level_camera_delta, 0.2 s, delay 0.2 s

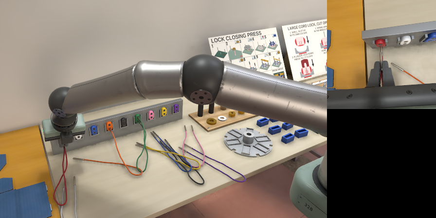R -316 524 714, -30 86 41, 88 9 46, 4. Camera 606, 0 49 87, 100 0 0

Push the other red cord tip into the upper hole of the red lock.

R497501507500500500496
